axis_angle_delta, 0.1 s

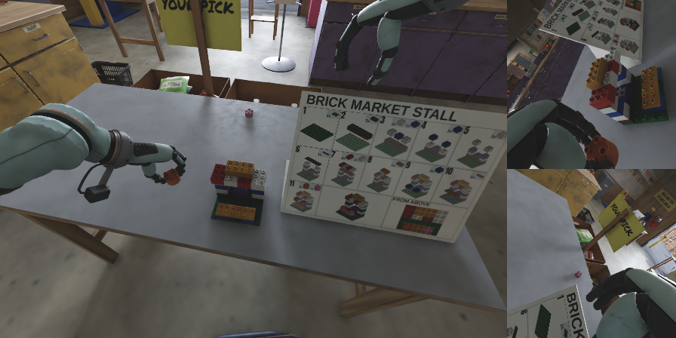R 520 -197 1122, 0 0 -100, 91 42 0, 52, tips 13 7 104, 18 71 105, 3 71 105. L 496 151 908, 12 -3 -99, -52 85 -8, 24, tips 13 -20 104, 17 -57 105, 3 -56 105. Base. Camera 200 -6 1272, 64 -6 -77, -7 -100 2

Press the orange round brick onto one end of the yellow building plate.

right position: 0.0 0.0 0.0; gripper: 5.2; thumb: 0.0 0.1 0.0; index: 0.0 0.0 0.0; middle: 0.0 0.0 0.0
left position: -3.1 -2.5 -0.3; rotation: -0.07 -0.06 -1.00 15.1; gripper: 1.0; thumb: 0.3 -2.6 -0.9; index: 0.0 1.7 -0.5; middle: 0.1 0.9 -0.3
base: 0.0 0.0 0.0
